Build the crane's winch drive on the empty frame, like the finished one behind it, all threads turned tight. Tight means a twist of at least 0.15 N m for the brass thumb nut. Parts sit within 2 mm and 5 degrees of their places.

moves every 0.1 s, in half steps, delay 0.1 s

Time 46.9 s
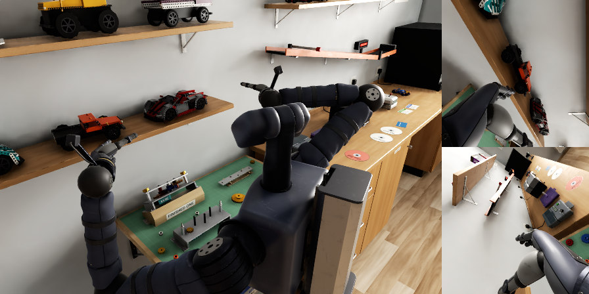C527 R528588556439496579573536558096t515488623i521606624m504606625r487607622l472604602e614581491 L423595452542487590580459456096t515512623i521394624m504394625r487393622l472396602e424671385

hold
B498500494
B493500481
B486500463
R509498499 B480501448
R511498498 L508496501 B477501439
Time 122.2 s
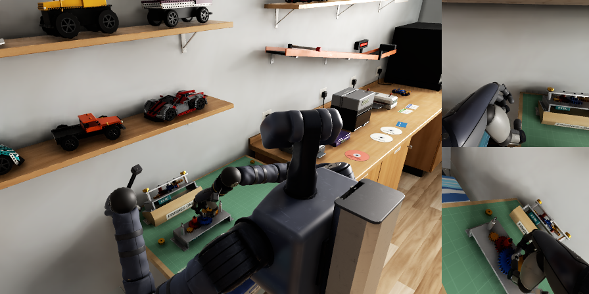C527 R477696488500600500408500538004t518533606i518559608m507545563r490543556l478542551e567668520 L416663463524579556592500461022t516479606i517428608m506457574r490459566l479461559e444693386

R500510500
hold
hold
hold
Rt500501499i500497499
R500498500t500499500i500501500
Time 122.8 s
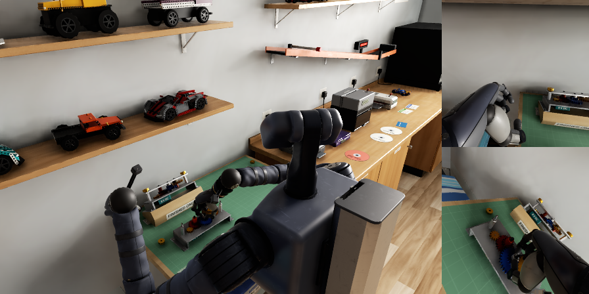C527 R477697488500600500408500538004t518533606i518559607m507545563r490543556l478542551e567668520 L416663463524579556592500461022t516479606i517428608m506457574r490459566l479461559e444693386

R502490500t500498500i500502500
R502478504t500497500i500503500
R508462521500502500500t500496501i500504500
R516454540500504500500t499492500i499509500m500499503r500498502l500499502
R525462567500508500500t498487502i498515500m500499507r500499504
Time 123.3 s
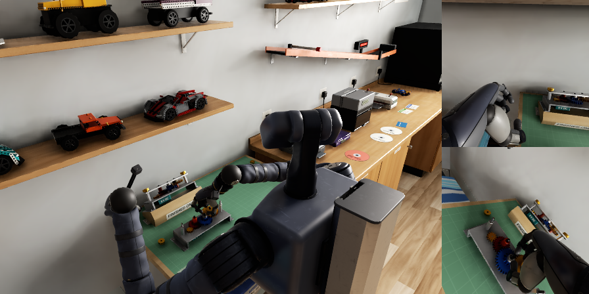C527 R478691491500600500408500539010t518529607i518563608m507545563r490543556l478542551e569664522 L416663463524579556592500461022t516479606i517428608m506457574r490459566l479461559e444693386

R533478588500510500500m500498507r500498507l501498505
R538494597500512500500t498493500m499500506l501497504e569476513
R538504599500514500500m499500505r500500504l501498505
R536506598500514500500t500499499r500500502l501499504
R536506598500512500500m500500502r500500502l500500503
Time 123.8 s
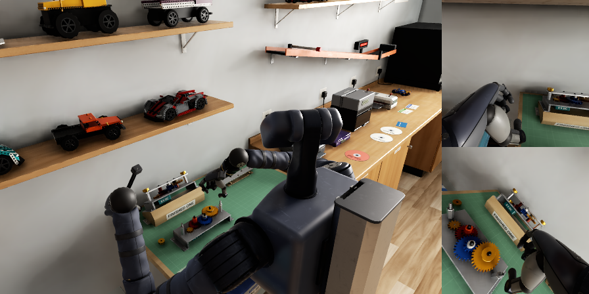C527 R487688516500600500413500549029t515517607i516577608m506543573r490541563l479539557e586659525 L416663463524579556592500461022t516479606i517428608m506457574r490459566l479461559e444693385

R538506599500512500500
R538506599500512500500r500500501
R538504599502512500500r500499501
R538506599502514500500
R538506599500514500500
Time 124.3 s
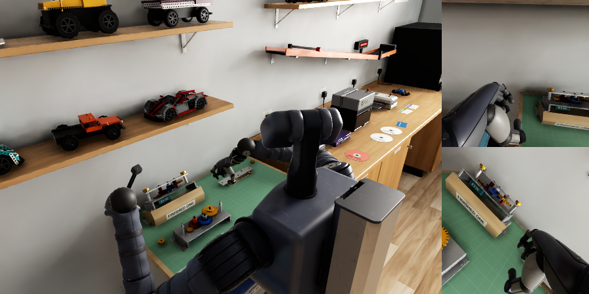C527 R498689543500600500419500559029t516517607i516577608m506543574r490541565l478539559e597656525 L416663463524579556592500461022t516479606i517428608m506457574r490459566l479461559e444693385

R536506596500512500500e516484502
R536506596502512500500
R538510597502512500500
R534522592500512500500
R530536582500512500500
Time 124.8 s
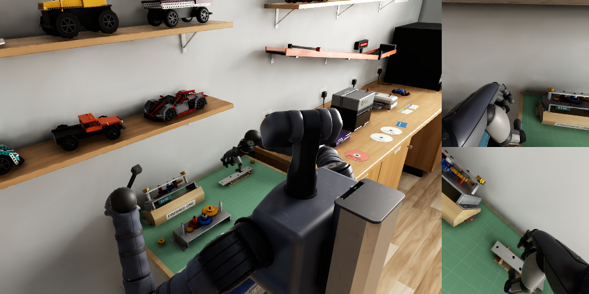C527 R508692571500600500427500568029t516517607i516577608m506543574r490540566l478539560e600654525 L416663463524579556592500461022t516479606i517428608m506457574r490459566l479461559e444693386

R520546554502510500500
R511546525502508500500
R503528508
R500508502
hold
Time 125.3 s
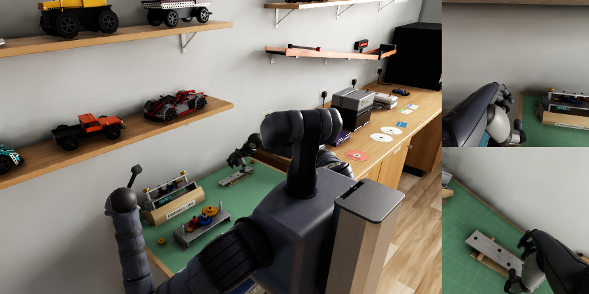C527 R512702581500600500432500573029t516517607i516577608m506543574r490540566l478539560e599657524 L416663463524579556592500461022t516479606i517428608m506457574r490459566l479461559e444693386

R500500498
hold
hold
R500514500
R500530500
R500534500
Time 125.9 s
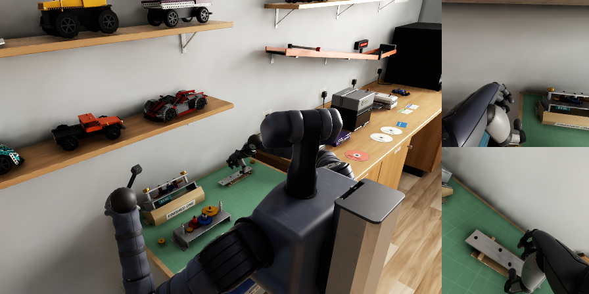C527 R512705581500600500432500573029t516517607i516577608m506543574r490540566l478539560e599658524 L416663463524579556592500461022t516479606i517428608m506457574r490459566l479461559e444693386

R500530500500502500500
R500524498
R500518498
R500508500
hold
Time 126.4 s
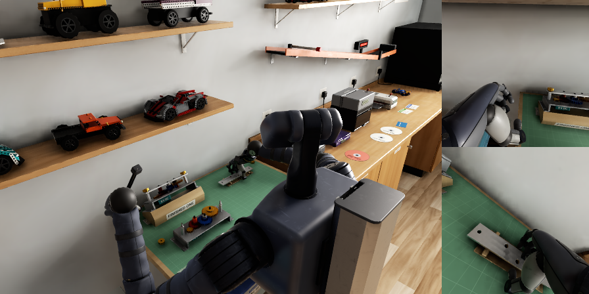C527 R512711581500600500432500574029t516517607i516577608m506543574r490540566l478539560e598660523 L416663463524579556592500461022t516479606i517428608m506457574r490459566l479461559e444693386

R500500500
hold
Rt500505500i500496500
Rt501506499i501495500
R498500500
Ri501495500
Rt500501500i500495500
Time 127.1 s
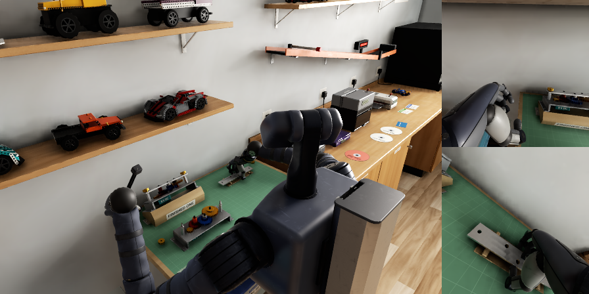C527 R512711581500600500432500574021t517522606i517572608m506543574r490540566l478539560e598660523 L416663463524579556592500461022t516479606i517428608m506457574r490459566l479461559e444693386

Rt500501500i500498500
Rt500499500i500499499
R500500500t500503499i501496498m500500498r500500498l501501498
Rt500507498i501492497m500500497r500500497
Rt500508498m500500497l501501497
R500498500t501509498i501490497m500500497r500500497
R500488500t501509498m500500497r500500497l500500498
R498474496m500500497l500500498
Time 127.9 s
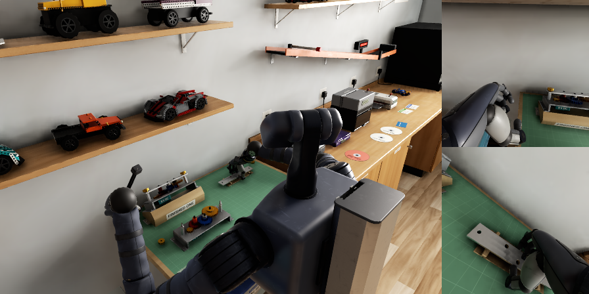C527 R512711581500600500432500574018t517523606i517569607m506543570r490540562l479540556e598660523 L416663463524579556592500461022t516479606i517428608m506457574r490459566l479461559e444693386

R494454483t501509497m500500497r500500497l500500498
R487440466m500500497l500501498e507476507
R478442443
R468452420t500509497m500500497r500501498l500501498
R464468408
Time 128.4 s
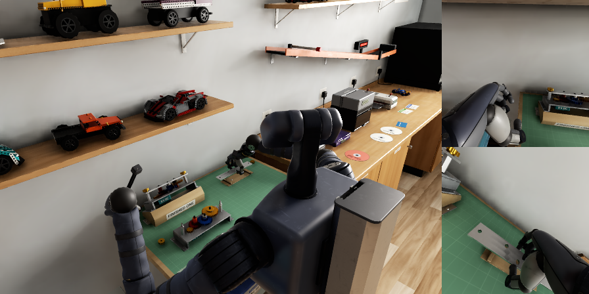C527 R508698571500600500432500574018t517524606i517569608m506543566r490540559l478541553e599656524 L416663463524579556592500461022t516479606i517428608m506457574r490459566l479461559e444693386

R462480405
R460486403m500501499r500501499l500501498
R460486401
R462486401e463506504
R462486403m500501499r499501499
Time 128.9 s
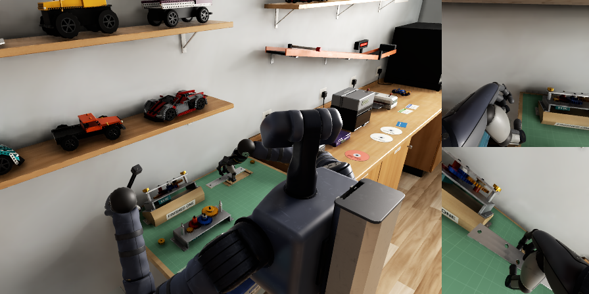C527 R497693544500600500432500574018t517524606i517569608m506544563r490542557l478542551e593659525 L416663463524580556592500461022t516479606i517428608m506457574r490459566l479461559e444693386

R460484403
R460486401
R462486403
R462484403
R462484403e421506490
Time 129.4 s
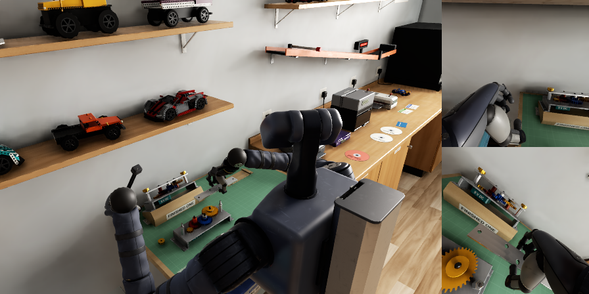C527 R486689518500600500432500574018t517524606i517569608m506545562r490542556l478542551e575662524 L416663463524580556592500461022t516479606i517428608m506457574r490459566l479461559e444693386

R460486403e417504485
R462490405e416506479
R465496412e422508476
R475508433
R484514458
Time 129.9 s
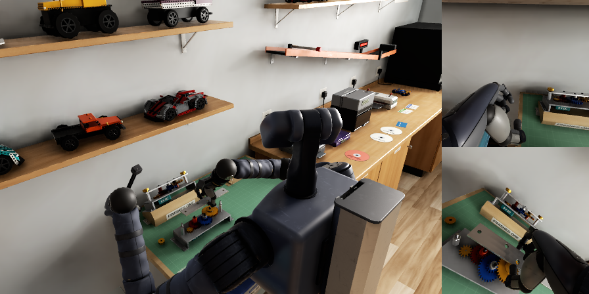C527 R476686492500600500432500574018t517524606i517569608m506545562r490542556l478542550e555664518 L416663463524579556592500461022t516479606i517428608m506457574r490459566l479461559e444693385

R492512481
R499504494
hold
hold
R500504500
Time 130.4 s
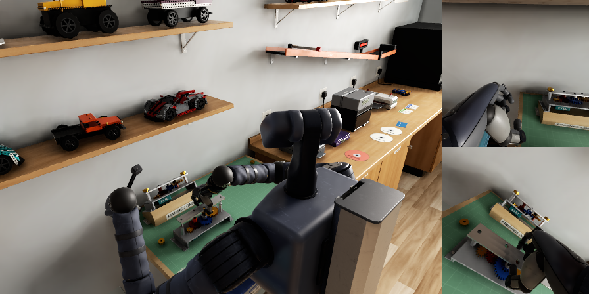C527 R475688488500600500432500574018t517524606i517569608m506545562r490542556l478542550e553665517 L416663463524579556592500461022t516479606i517428608m506457574r490459566l479461559e444693385

R500510500
R500512500502500502500
R500510500504500502500
R500508500
R500508500
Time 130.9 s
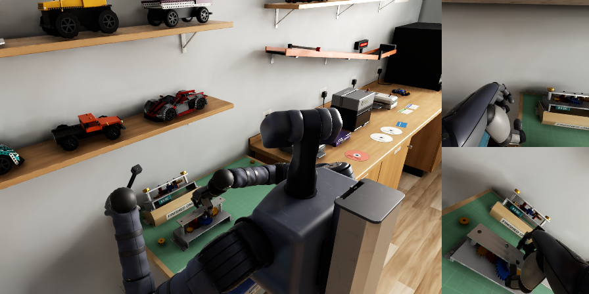C527 R475691488499600502432498574018t517524606i517569608m506545562r490542556l478542550e554667517 L416663463524579556592500461022t516479606i517428608m506457574r490459566l479461559e444693385

R502508500
R502508500
hold
hold
hold
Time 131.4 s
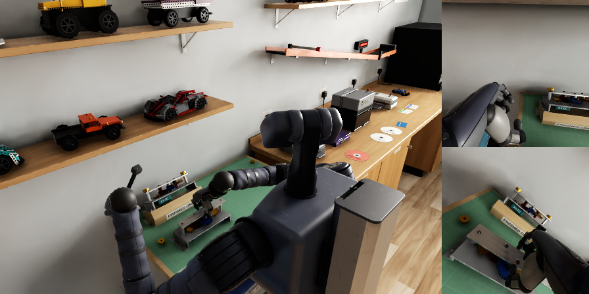C527 R475693489499600502432498574018t517524606i517569608m506545562r490542556l478542550e554668517 L416663463524579556592500461022t516479606i517428608m506457574r490459566l479461559e444693385

R498498500
R498498500500498500500
R498498500498498502500
R500500500498500504500
hold
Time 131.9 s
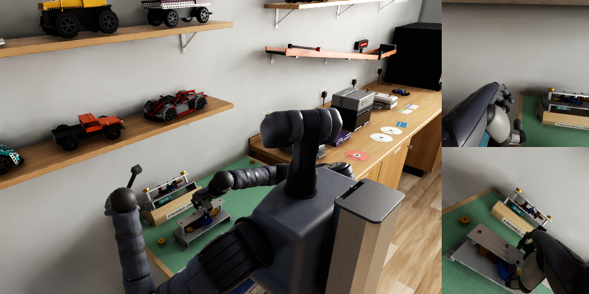C527 R474693488498600501432498573018t517524606i517569608m506545562r490542556l478542550e555668517 L416663463524579556592500461022t516479606i517428608m506457574r490459566l479461559e444693385

hold
hold
R502504500498500502500
R502508500
R502510500
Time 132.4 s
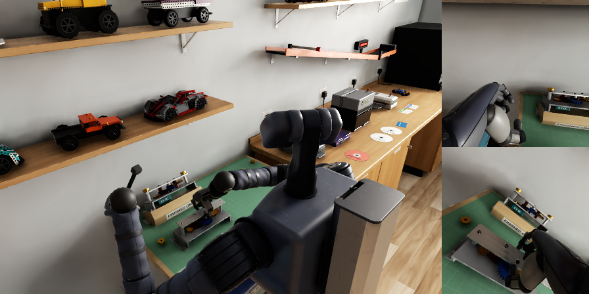C527 R475694488497600500432498573018t517524606i517569608m506545562r490542556l478542550e556669517 L416663463524579556592500461022t516479606i517428608m506457574r490459566l479461559e444693385

R500510500
R500508500
R500506500
hold
hold
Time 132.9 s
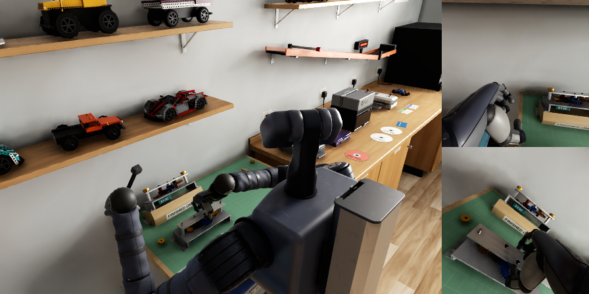C527 R475696488497600500432498573018t517524606i517569608m506545562r490542556l478542550e557670516 L416663463524579556592500461022t516479606i517428608m506457574r490459566l479461559e444693385

hold
R500500500t500504499i501495499
Rt500500499i500499500
Rt500498500i500501500
Rt500497500i500502499
Rt500496500i500503499
Rt498495500i499506499m500499503r500499502l500499501
R502498500t499497500i499504500m500499506r501497503l501497503
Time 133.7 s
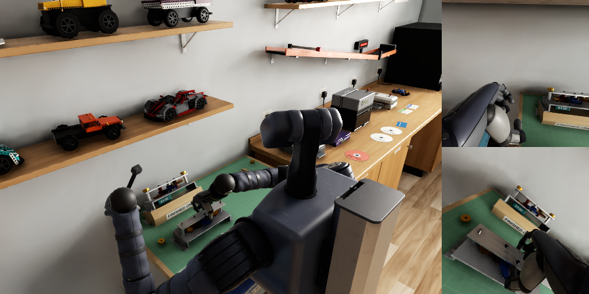C527 R475696489497600500432498573025t517519606i517574607m506545563r490542556l478542551e557670516 L416663463524579556592500461022t516479606i517428608m506457574r490459566l479461559e444693385

Rr500499506l500498504
R500494500m500500506r500499504l501498506
R498488498m500500506r500500503
R490476495r500500502l501500504
R477460489500498500500m500500503r500500502l500500502
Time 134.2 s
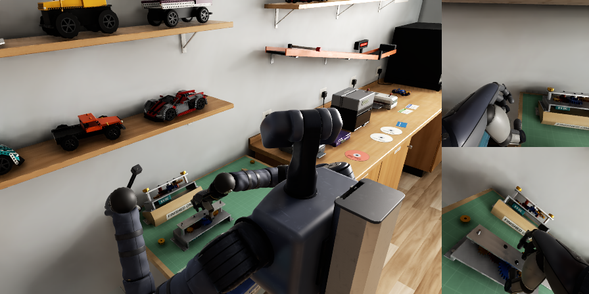C527 R474694488497600500432498573027t516518606i516576608m506544572r490540562l479539557e555669516 L416663463524579556592500461022t516479606i517428608m506457574r490459566l479461559e444693385

R456458479500492500500r500500502l500500502e449472492
R431472467500482498500r500500502
R416488459500478498500m500500501r500500502
R410500456500476498500
R412512456502476500500r500500501
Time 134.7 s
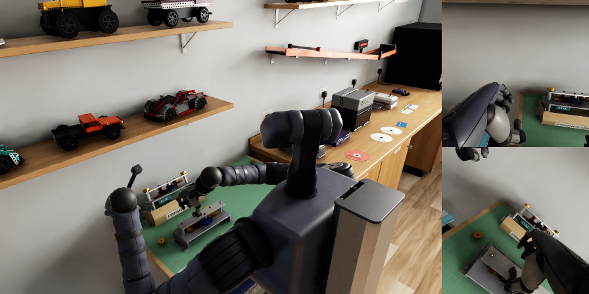C527 R458687480498600499423499563027t516518606i516576608m506544574r490540565l478539559e538663510 L416663463524580556592500461022t516479606i517428608m506457574r490459566l479461559e444693386

R414524459502476500500
R423542464500476500500e459500465
R441562472500478500500
R462570482500480500500
R483564492500484500500
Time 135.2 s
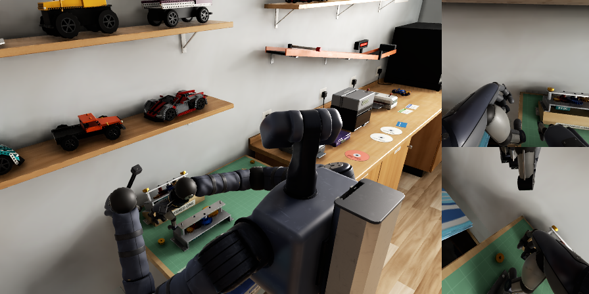C527 R438698470500600500411500545027t516518606i516576608m506544574r490540566l478539560e528665501 L416663463524580556592500461022t516479606i517428608m506457574r490459566l479461559e444693386

R496544500500490502500
R500520500
hold
R500500500500500500500
hold
R502508500t500502500i500499500
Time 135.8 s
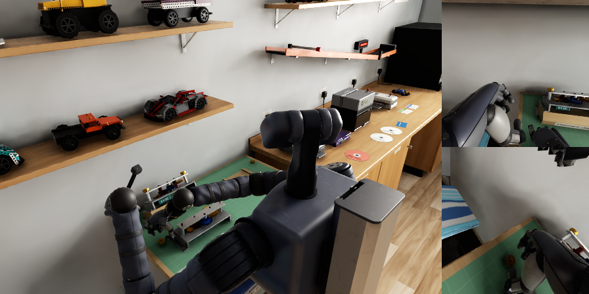C527 R436705470500600500408500539027t516518606i516576608m506544574r490540566l478539560e529667500 L416663463524579556592500461022t516479606i517428608m506457574r490459566l479461559e444693386

R502524500t500503500i500496499m500500499r500500499l500500499
R502532502i500497500m500499500r500500501l501500500
R502528502i500498500r500501500
R500518500t501505499i501495499m500500498r500501498l500500498
Rt500499500i500499500m500501500r499500500l500500501
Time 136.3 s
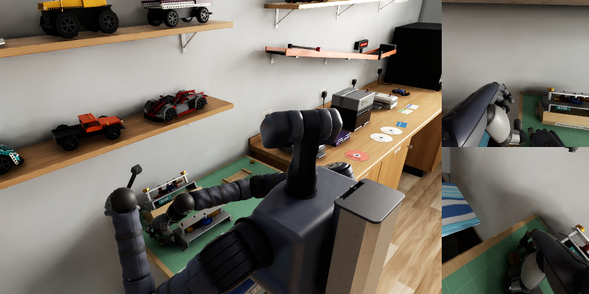C527 R436711470500600500408500539022t516521606i517573607m506543574r490540566l479539559e530670499 L416663463524579556592500461022t516479606i517428608m506457574r490459566l479461559e444693386

Rt501502499i501496499m500500499r500500499l500500499
R502500500t500500501i499501501m500500501r500500501l500500501
Ri500501501
Rt500504501i500496501m500500501r500500501
Rt501505500
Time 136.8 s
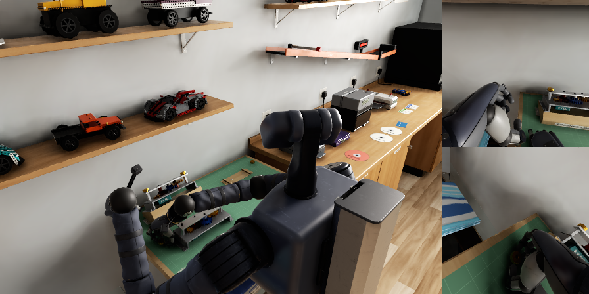C527 R436712470500600500408500539019t516523607i517571608m506544574r490541565l478539559e531670499 L416663463524579556592500461022t516479606i517428608m506457574r490459566l479461559e444693386

Ri501495500
Rt501503500i501495500
Ri500495500
Rt500498499i500499499
Rt500502498i501497498m500500498r500500499l501500499
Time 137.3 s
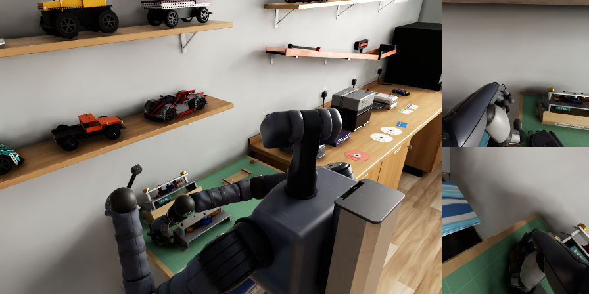C527 R436712470500600500408500539012t518526607i517564608m506543574r490541566l478539559e531670499 L416663463524579556592500461022t516479606i517428608m506457574r490459566l479461559e444693386

Rt500505497i501495496m500500497r500500497l501500497
R500496500t500507498i501494497m500500497
R500486500t500507498i501492497m500500497r500500497
R500470500500498500500m500500497r500500497l501501497e495482508
R500452500500496500500m500500497e493472511
